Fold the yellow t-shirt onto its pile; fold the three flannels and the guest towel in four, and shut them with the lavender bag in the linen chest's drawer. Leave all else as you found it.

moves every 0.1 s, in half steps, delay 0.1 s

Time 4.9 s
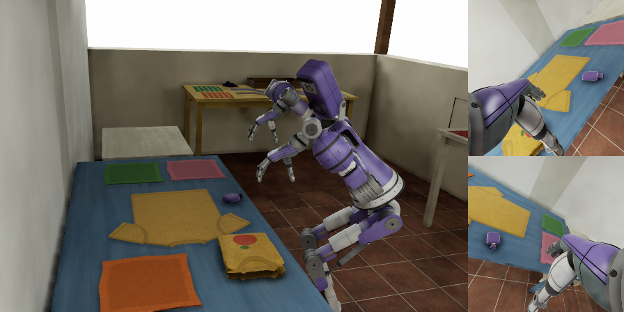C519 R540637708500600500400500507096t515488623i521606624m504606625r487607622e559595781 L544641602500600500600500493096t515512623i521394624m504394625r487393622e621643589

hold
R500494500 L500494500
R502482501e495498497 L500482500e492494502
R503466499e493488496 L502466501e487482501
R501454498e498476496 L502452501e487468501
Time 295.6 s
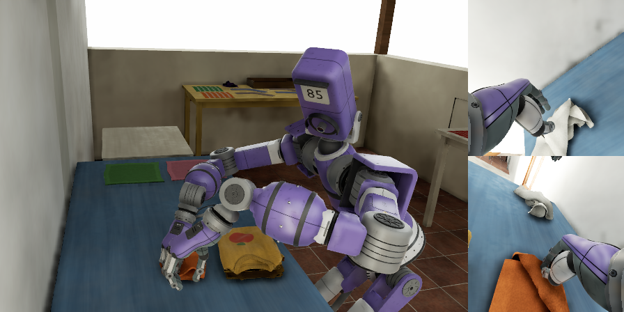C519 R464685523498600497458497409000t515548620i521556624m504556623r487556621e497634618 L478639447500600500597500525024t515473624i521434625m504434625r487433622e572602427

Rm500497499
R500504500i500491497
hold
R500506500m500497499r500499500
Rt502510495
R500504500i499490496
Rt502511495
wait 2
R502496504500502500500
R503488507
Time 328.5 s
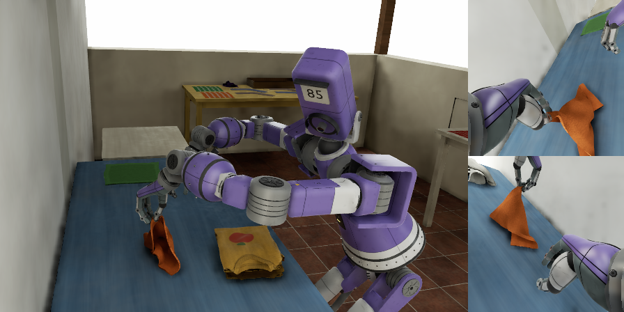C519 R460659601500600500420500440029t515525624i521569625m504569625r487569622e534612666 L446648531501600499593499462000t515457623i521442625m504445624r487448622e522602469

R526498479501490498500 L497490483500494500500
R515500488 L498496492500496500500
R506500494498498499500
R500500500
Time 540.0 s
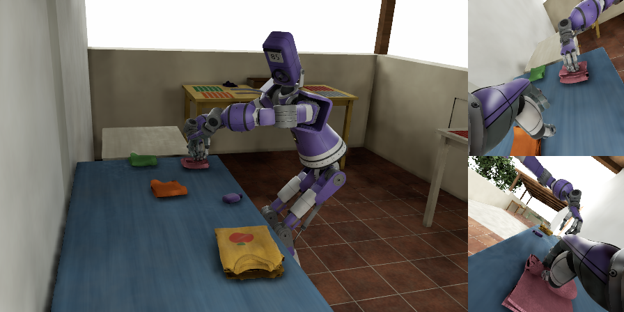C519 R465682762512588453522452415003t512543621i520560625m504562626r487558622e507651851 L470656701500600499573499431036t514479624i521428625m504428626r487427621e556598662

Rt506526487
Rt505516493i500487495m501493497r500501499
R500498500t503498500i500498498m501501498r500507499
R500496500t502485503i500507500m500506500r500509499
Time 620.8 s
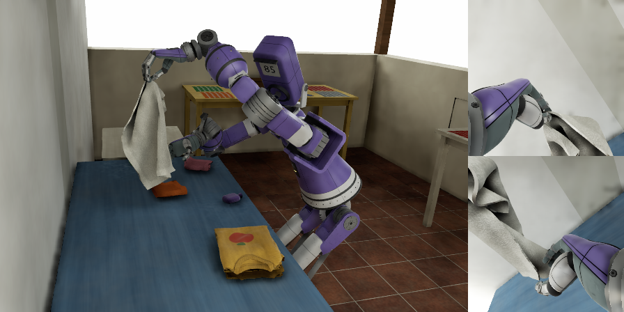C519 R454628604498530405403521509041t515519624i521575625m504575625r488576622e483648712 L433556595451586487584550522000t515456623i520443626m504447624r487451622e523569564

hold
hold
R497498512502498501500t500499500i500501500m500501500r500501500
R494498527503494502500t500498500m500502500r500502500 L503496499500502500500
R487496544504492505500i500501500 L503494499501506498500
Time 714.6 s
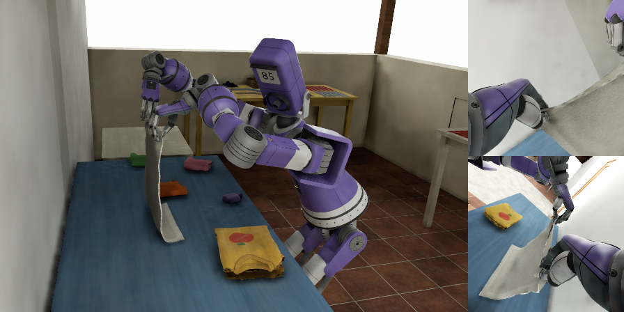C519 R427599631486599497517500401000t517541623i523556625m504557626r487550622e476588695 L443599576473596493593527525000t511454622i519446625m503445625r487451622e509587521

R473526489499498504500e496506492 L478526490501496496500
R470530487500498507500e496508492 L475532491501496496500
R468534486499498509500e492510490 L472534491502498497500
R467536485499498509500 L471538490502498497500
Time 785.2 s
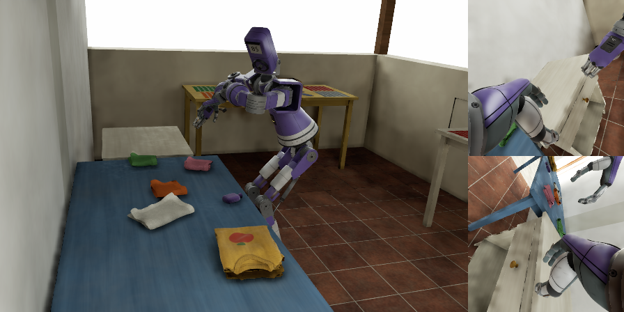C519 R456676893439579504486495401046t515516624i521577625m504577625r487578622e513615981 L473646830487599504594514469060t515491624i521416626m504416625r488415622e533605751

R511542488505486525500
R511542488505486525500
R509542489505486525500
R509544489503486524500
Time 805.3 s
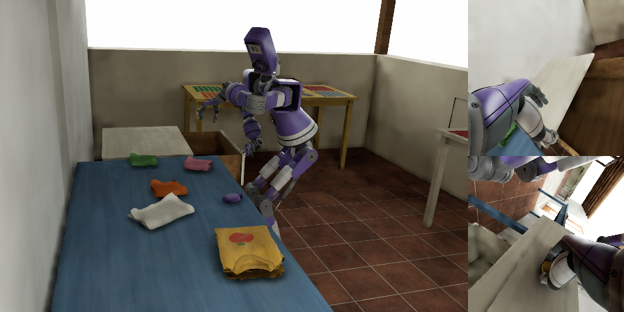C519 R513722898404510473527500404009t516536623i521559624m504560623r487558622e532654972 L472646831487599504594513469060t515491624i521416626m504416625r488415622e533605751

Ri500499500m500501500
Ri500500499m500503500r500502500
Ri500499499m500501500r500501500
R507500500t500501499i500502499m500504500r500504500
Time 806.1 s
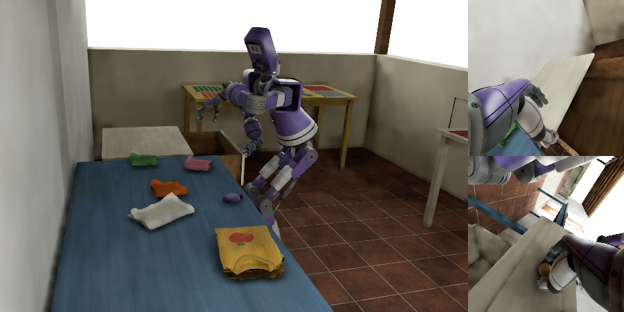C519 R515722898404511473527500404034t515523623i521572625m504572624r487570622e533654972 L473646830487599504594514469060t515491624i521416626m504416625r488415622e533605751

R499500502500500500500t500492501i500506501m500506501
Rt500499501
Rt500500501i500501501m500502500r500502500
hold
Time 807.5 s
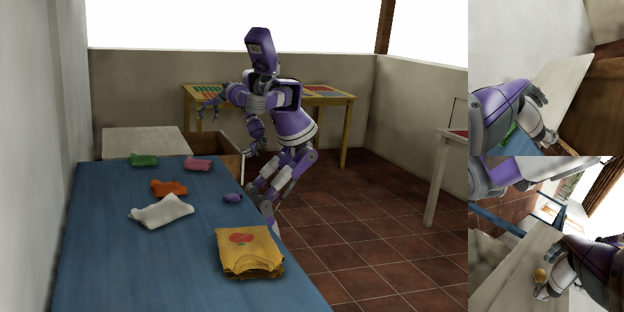C519 R524721900405514473527499404059t515510625i521584626m504584625r487585622e536653973 L473646831487599504594514469060t515491624i521416626m504416625r488415622e533605751

hold
hold
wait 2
R501500503 B500501500
R498500506 B501503500
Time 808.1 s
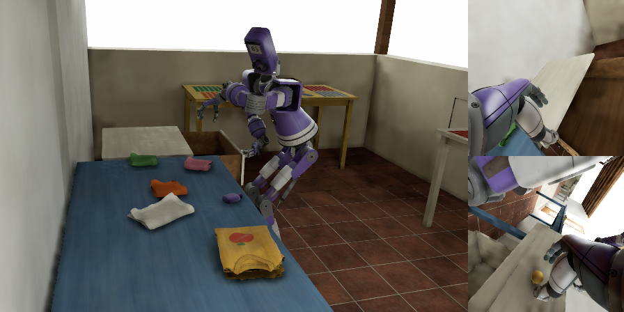C519 R525721900405514473527499404059t515510625i521584626m504584625r487585622e536653973 L473646830487599504594514469060t515491624i521416626m504416625r488415622e533605751

R499500509 B501504499
R499500512 B501506499
R500500514 B502507499
R501500517 B503508499
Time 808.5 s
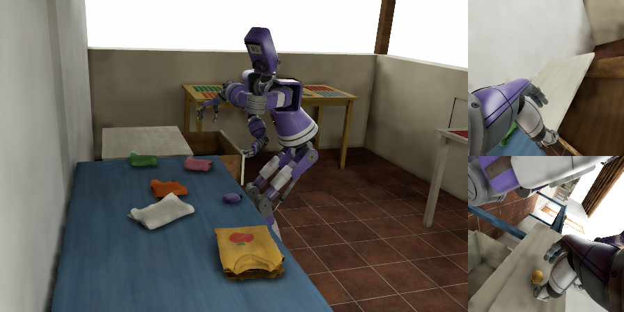C519 R525721901405514473527499404059t515510625i521584626m504584625r487585622e536652972 L473646828487599504594514468060t515491624i521416626m504416625r488415622e533605749

R498500518 B503509499
R498500521 B503511499
R501500524 B503512499
R499500526500498500500 B503513499
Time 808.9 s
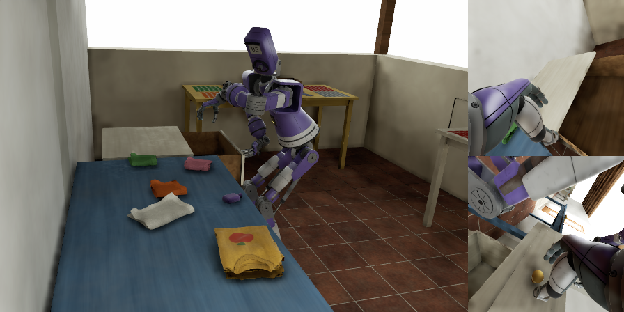C519 R525721901405514473527499404059t515510625i521584626m504584625r487585622e536650968 L472646824487599504594514468060t515491624i521416626m504416625r488415622e532605745

R499500526 B504513498
R498500528 B504514498
R497500529 B504515498
R499500531 B504515499
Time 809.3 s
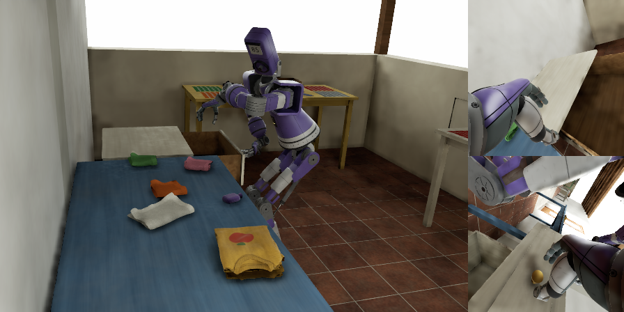C519 R525721901405515473527499404059t515510625i521584626m504584625r487585622e537648964 L472646818487599504594513468060t515491624i521416626m504416625r488415622e532605739

R501500532 B504515498
R498500535 B505516498
R497500534 B505517498
R498500532500498500500 B505517498
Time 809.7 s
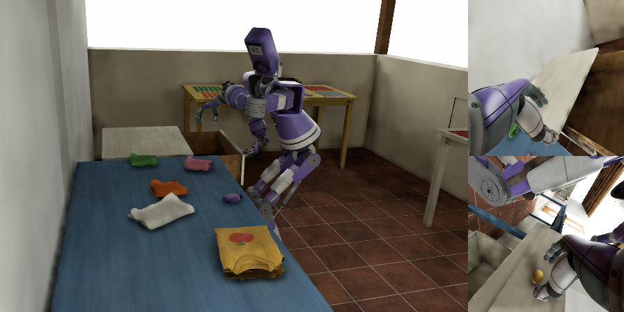C519 R525721901405515473527499404059t515510625i521584626m504584625r487585622e537646958 L472646812487599504593514467060t515491624i521416626m504416625r488415622e531605732

R498500532 B505517498
R498500535 B505516498
R498500532 B504516499
R498500532 B504516498
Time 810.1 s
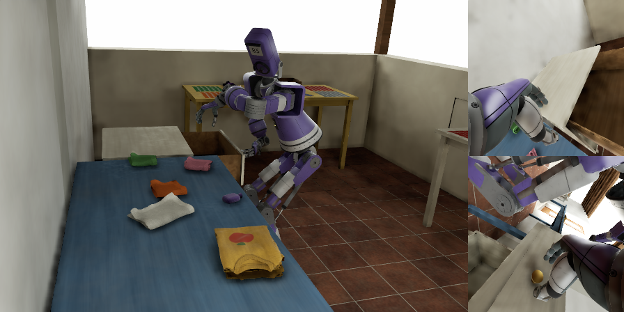C519 R525721901405515473527499404059t515510625i521584626m504584625r487585622e537644952 L472646805487599504593514467060t515491624i521416626m504416625r488415622e530605725

R499500531 B504515498
R498500528 B504514498
R497502529 B504514499
R498500528 B504513499
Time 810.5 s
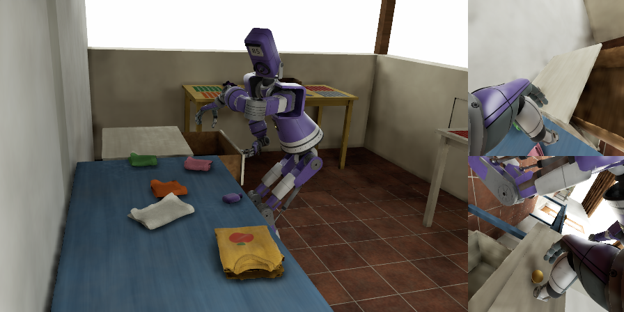C519 R525721901405515473527499404059t515510625i521584626m504584625r487585622e538643946 L472646799487599504593514466060t515491624i521416626m504416625r488415622e530605719

R500500522 B503512499
R500500522500498500500 B503511499
R498500521 B503510499
R498500518 B503508499
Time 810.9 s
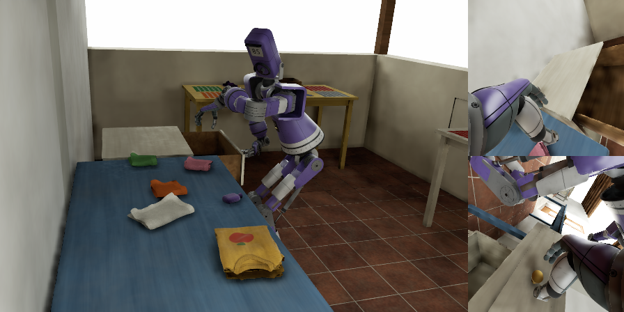C519 R525721901405515473528499404059t515510625i521584626m504584625r487585622e538642943 L472646795487599504593514466060t515491624i521416626m504416625r488415622e530605715

R498500513 B502507499
R499500512 B501506499
R501500510 B501505499
R501500506 B501504499
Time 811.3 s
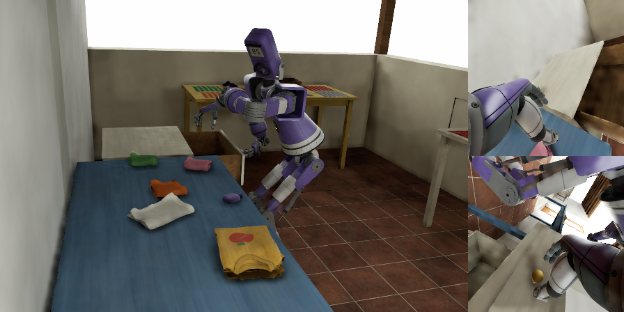C519 R525720901405515473527499404059t515510625i521584626m504584625r487585622e539642939 L472646792487599504593514466060t515491624i521416626m504416625r488415622e529605711

R499500504
hold
hold
hold
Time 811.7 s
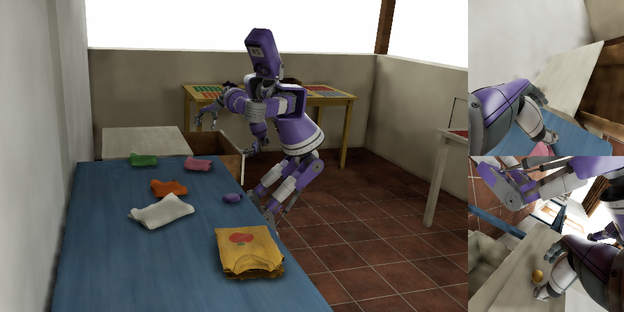C519 R525720901405515473527499404059t515510625i521584626m504584625r487585622e539642939 L471646792487599504593514465060t515491624i521416626m504416625r488415622e529605711

hold
R500490500t500498500i500502500m500502500r500501500 L506498487
R499480502501500498500t500493500i500507500m500508500r500507500 L512498474
R501466503502500497500 L519496457
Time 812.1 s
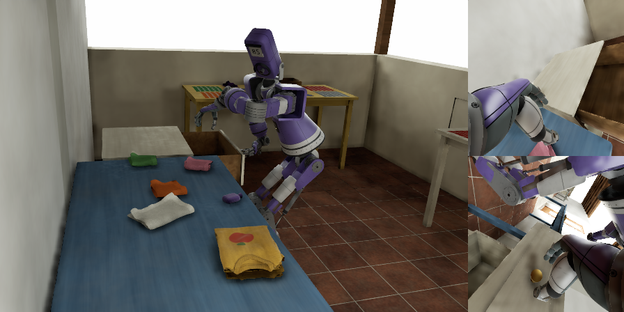C519 R525719901405515473527499404061t515509625i521585626m504585625r487586622e539641939 L472646790487599504593514465060t515491624i521416626m504416625r488415622e530605710

R499456504503500495500 L525494444500498500500
R498448506502500494500 L532492435
R497444508502502494500 L533494428
R498444506502502494500 L534496427500498500500
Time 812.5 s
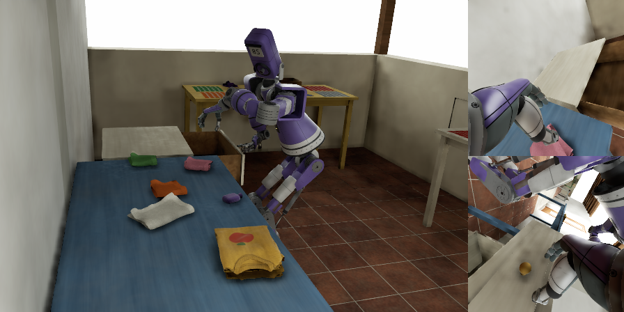C519 R525708902405520474526500403073t514503625i521591626m504592625r487592622e535629943 L478644776487599504593514466060t515491624i521416626m504416625r488415622e548606702

R496444507503500492500 L535496425
R494446508503500492500 L536498428
R492444509503502492500 L537500426501498498500
R489444509501502491500 L537500426
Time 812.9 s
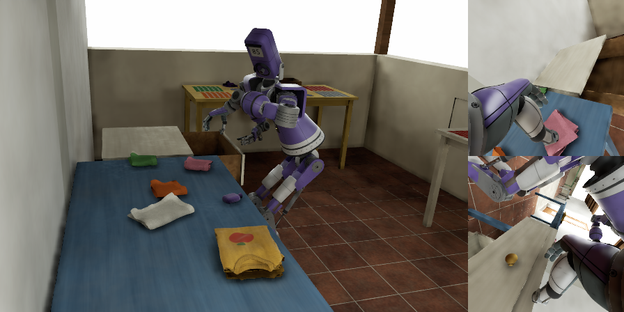C519 R524698904406525476525500403073t514503625i521591626m504592625r487592622e532618945 L485644762487599504593514467060t515491624i521416626m504416625r488415622e563606698

R484444509501502491500 L538500425
R480442508501502491500 L539500423
R476446508501502491500 L539500427500498500500
R472448506502504489500 L538500429
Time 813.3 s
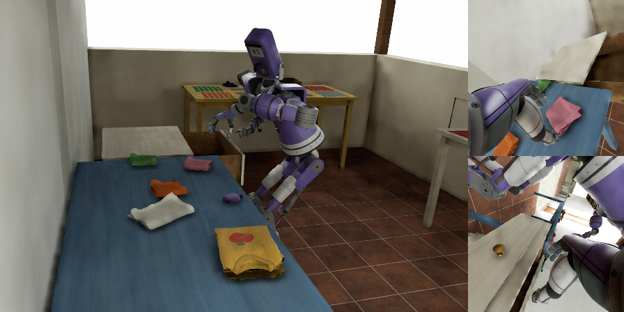C519 R520685906408533478523500403073t514503625i521591626m504592625r487592622e527600944 L494644745487599505594514468060t515491624i521416626m504416625r488415622e589606699

R470450502503504488500 L538500429e570504518
R468454498503504488500 L534500431e559506520
R464458493502506487500 L533500433e550508519
R460460488501508484500e490428472 L529500435500498500500
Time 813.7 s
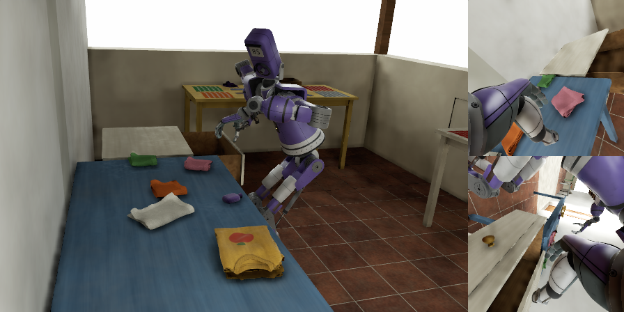C519 R514676906411541482520500402073t514503625i521591626m504592625r487592622e524588941 L501644732487599505594514469060t515491624i521416626m504416625r488415622e600607702

R452462482502508482500 L528500437
R441462477502510482500 L529500438
R432464472502512479500 L529502438
R426466467500514478500 L527500438498498499500
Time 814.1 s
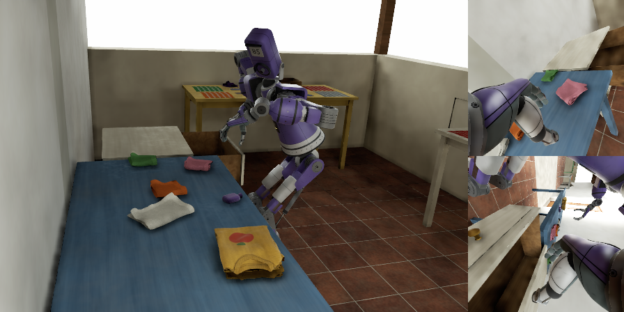C519 R503669902416553488513499401073t515503625i521591626m504592625r487592622e521572933 L507644718486599505594515470060t515491624i521416626m504416625r488415622e608608706

R422470465498514477500 L524500442e516508508
R421474464498514477500 L523500448e510508507
R427478466499512480500e499454454 L520500456e508506506
R439482469498510484500e517466475 L514500464
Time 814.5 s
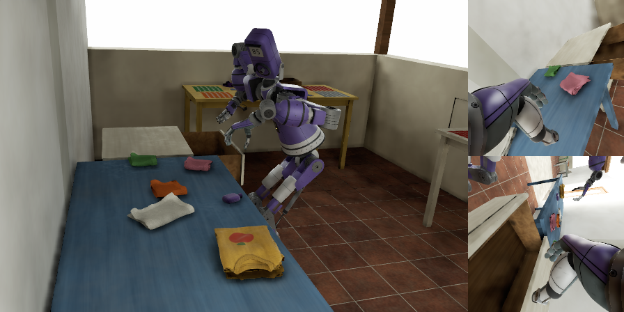C519 R487663895426567496503498400073t515503625i521591626m504592625r487592622e517558921 L512644706487599504594514470060t515491624i521416626m504416625r488415622e612609708

R458486480498508489500e523480494 L509500475
R476492489e516492501 L506500487
Re508498503
R500500500500500500500
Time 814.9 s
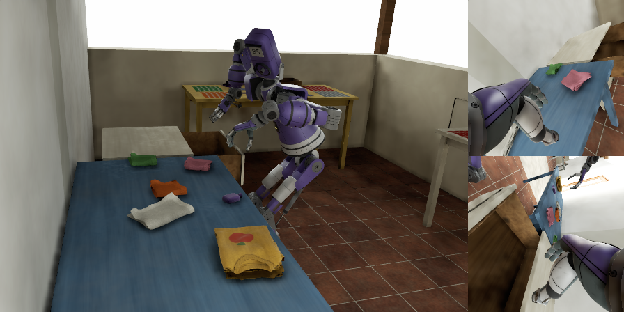C519 R479661891430572499498497400073t515503625i521591626m504592625r487592622e520553918 L514644702487599504594514470060t515491624i521416626m504416625r488415622e612609709

hold
hold
R497500501499502502500
R492500502496506502500
R486498503492512504500
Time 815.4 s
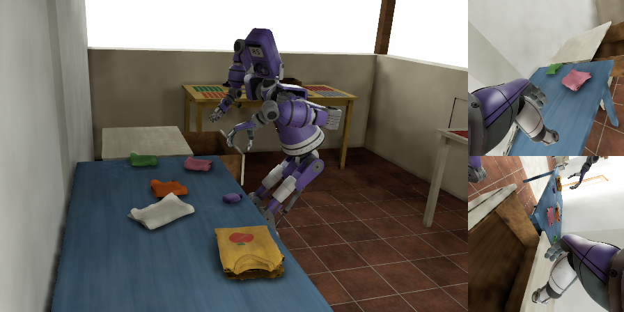C519 R479661892430572499497496400073t515503625i521591626m504592625r487592622e521553918 L514644702487599504594514470060t515491624i521416626m504416625r488415622e612609709

R478498504488518507500
R470496506484526509500e522526536
R464496507480532508500e529532543
R462498511476536508500e530542549
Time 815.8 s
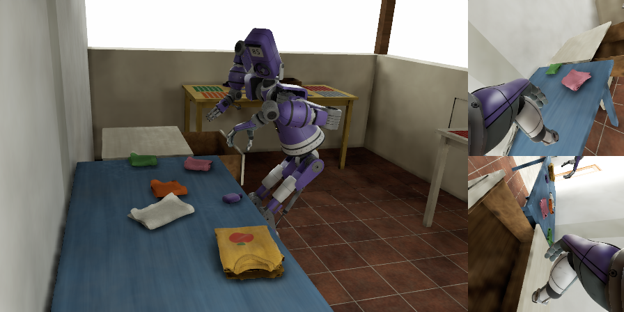C519 R474660893427568504482486403073t515503625i521591626m504592625r487592622e525558925 L514644702487599504594514470060t515491624i521416626m504416625r488415622e612609709

R459500511473540508500e526552551
R457504510470544506500e526562551
R457510507465548503500e523574552
R458518501462546499500e518584548
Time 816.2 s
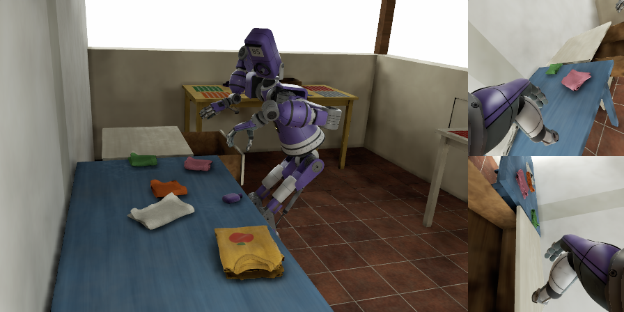C519 R466661895426566511459468415073t514503625i521591626m504592625r487592622e529567933 L514644702487599504594514470060t515491624i521416626m504416625r488415622e612609709

R458524491460544495500e512594544
R458528480459542492500e502600537
R458528462462536489500e491606528
R458528443466528487500e476608515
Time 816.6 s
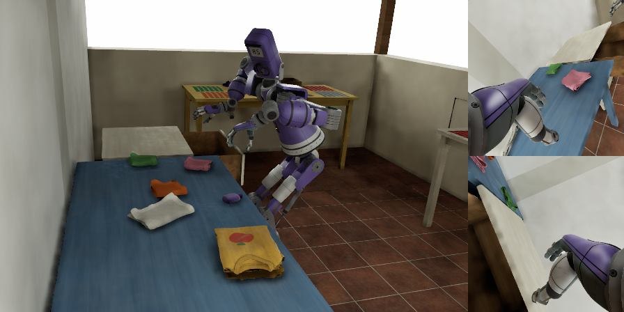C519 R456666893434573514432448449073t514503625i521591626m504592625r487592622e531592944 L514644702487599504594514470060t515491624i521416626m504416625r488415622e612609709

R457526424471520483500e462612503
R458516405477510480500
R459504381483496482500
R468492364489486481500e423588461
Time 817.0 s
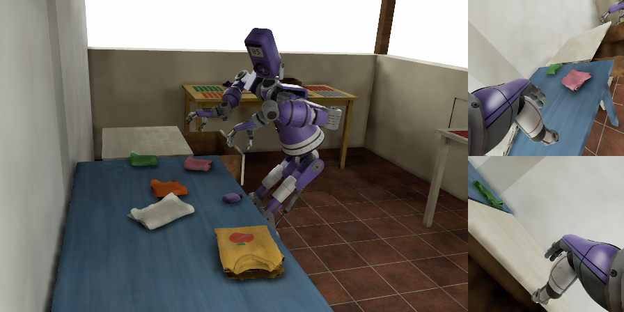C519 R448671878443582507421448467073t514503625i521591626m504592625r487592622e524609944 L514644702487599504594514470060t515491624i521416626m504416625r488415622e612609709

R479476351493476481500e412566449
R493460344499466483500e407548438
R509452345503458485500e409532430
R525444351505454489500e414518426
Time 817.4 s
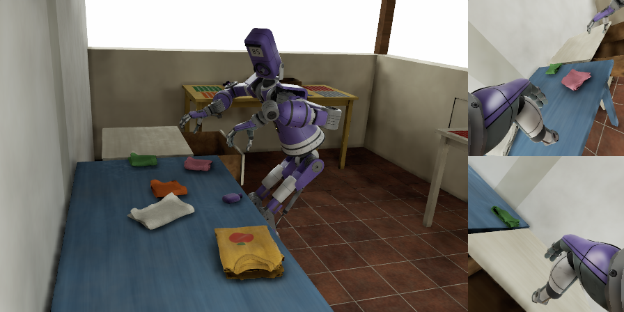C519 R444666843457590493422459453073t515503625i521591626m504592625r487592622e501626929 L514644702487599504595514470060t515491624i521416626m504416625r488415622e612609709

R539440362507450493500e422500426
R551438373508448496500e429488426
R556442393510452499500
R557446411512456501500
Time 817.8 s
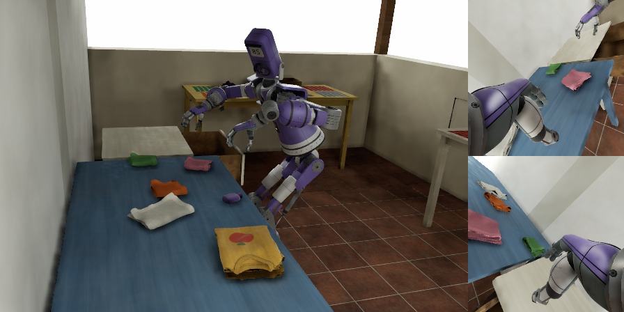C519 R453653814465592484442466426073t515503625i521591626m504592625r487592622e486624914 L514644702487599504595514470060t515491624i521416626m504416625r488415622e612609708

R557452425512458501500
R550462442511464502500
R544470455508470503500
R534478470505478503500
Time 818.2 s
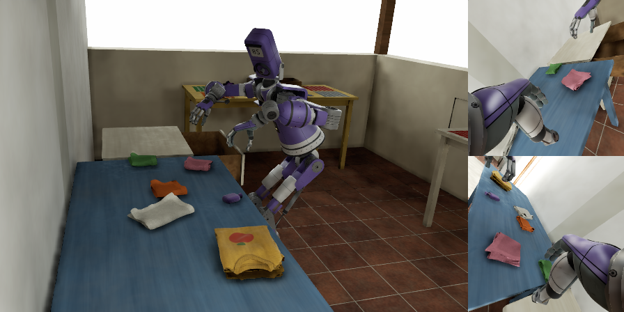C519 R464644799468593483466472410073t515503625i521591626m504592625r487592622e478619902 L514644702487599504595514470060t515491624i521416626m504416625r488415622e612609709

R524486482503486502500
R510494492502494501500
hold
R500500500
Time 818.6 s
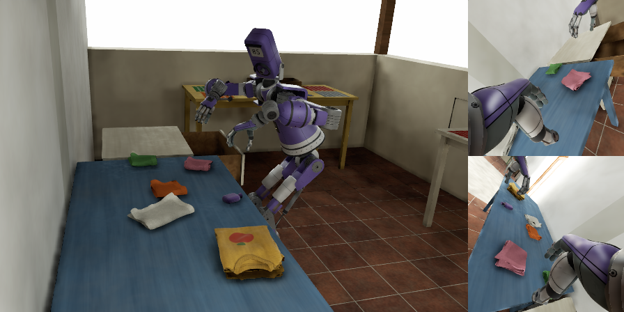C519 R468641796468593483475474407073t515503625i521591626m504592625r487592622e477618900 L514644702487599504594514470060t515491624i521416626m504416625r488415622e612609709

R500500500500500500500
hold
R498502492501498498500t500504500i500497500m500495500r500496500
R497504479503496495500
R498510460506492492500i500497500r500496500e484492458
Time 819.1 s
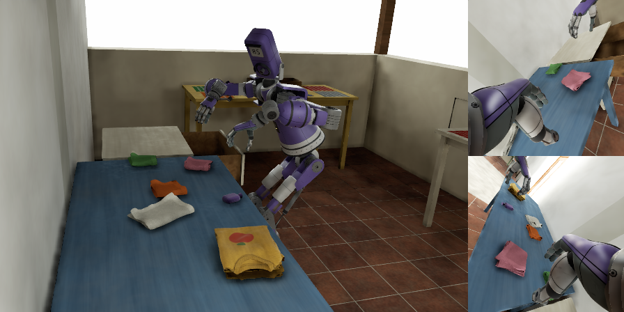C519 R468642795469594483475475406070t515504625i521589626m504589625r487590622e476618899 L514644702487599504594514470060t515491624i521416626m504416625r488415622e612609709

R496516445508490488500t500503500i500499500m500499500e480492443
R495522432509488487500t501514500i500493500m500496500
R494528426509486487500t500502500i500500499m500499500
R493534428509486487500t501512499i500493500m500496500
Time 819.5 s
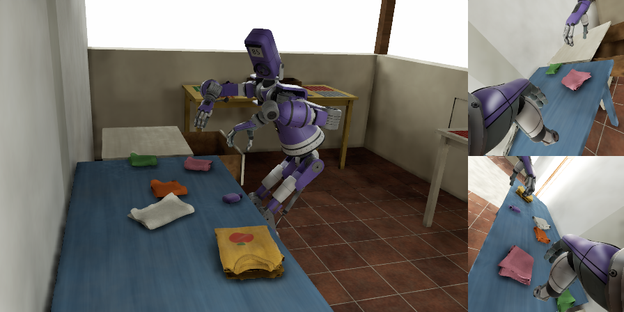C519 R468645782479597487481482403057t515513625i521584626m504585625r487587622e472617888 L514644702487599504595514470060t515491624i521416626m504416625r488415622e612610709

R493542431509488487500t500493500i500502500m500502500
R494544436509490487500
R496544445509492489500
R495548449508492491500
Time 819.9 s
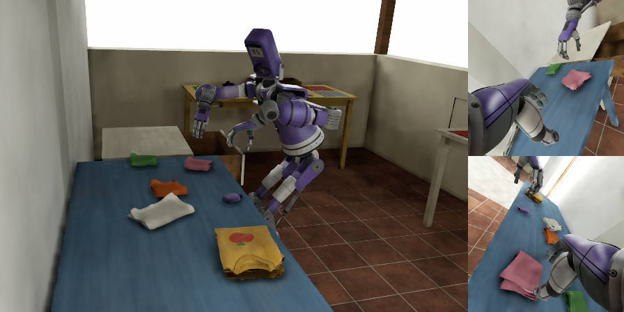C519 R466655767491599493489492401063t515508625i521586626m504586625r487587622e471620868 L514644702487599504595514470060t515491624i521416626m504416625r488415622e612610709

R497552455506494492500
R496558459506494492500e508516455
R497562465504494493500e510520456
R497564469505496496500
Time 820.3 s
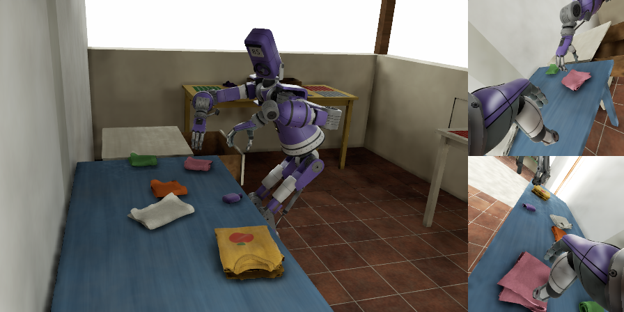C519 R466667758497600498493497400064t515507625i521586626m504587625r487587622e472624858 L514644702487599504595514470060t515491624i521416626m504416625r488415622e612609709

R499566476505498496500
R498554482502498497500
R498542489
R499530494501500498500
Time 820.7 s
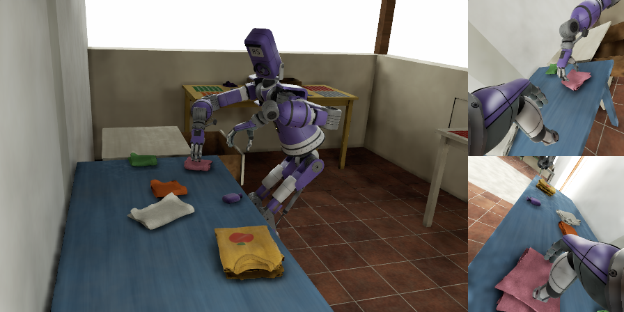C519 R465679754500600500495500400064t515507625i521586626m504587625r487587622e475630852 L514644702487599504595514470060t515491624i521416626m504416625r488415622e612609709

hold
hold
hold
hold
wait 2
